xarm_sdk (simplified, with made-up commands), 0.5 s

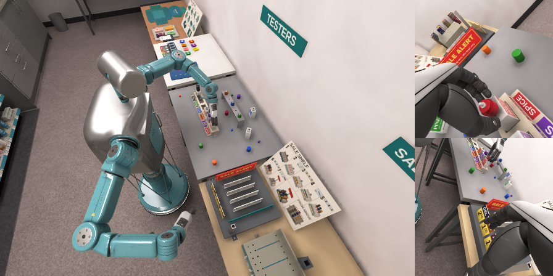R 280 -484 188, 0 0 -100, 51 86 0, 96, tips 15 -12 123, 21 106 124, 4 106 125. L 474 166 99, 0 2 -100, -15 99 2, 35, tips 15 -22 124, 24 -71 125, 6 -72 125. Base. Camera 380 -660 1114, 3 56 -83, 100 -9 -2
right.set_servo_cartesian([279.6, -483.9, 188.0, -180.0, 0.1, 149.7])
right.set_gripper_position(850)
right.move_thumb(15.0, -12.0, 123.1)
right.move_index(21.2, 105.6, 124.3)
right.move_middle(4.0, 106.3, 125.3)
left.set_servo_cartesian([474.3, 165.9, 99.2, 178.9, 0.0, -171.3])
left.set_gripper_position(307)
left.move_thumb(15.0, -21.9, 124.2)
left.move_index(24.2, -71.5, 125.0)
left.move_middle(6.4, -71.7, 125.2)
base.move(0.0, 0.0, 0.0)

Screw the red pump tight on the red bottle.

right.set_servo_cartesian([279.9, -484.0, 188.0, -180.0, 0.0, 149.6])
left.set_servo_cartesian([473.9, 165.5, 99.5, 179.2, 0.1, -139.1])
left.set_gripper_position(312)
left.move_thumb(15.5, -22.4, 124.2)
left.move_index(24.2, -71.3, 125.0)
left.move_middle(6.4, -71.2, 125.1)
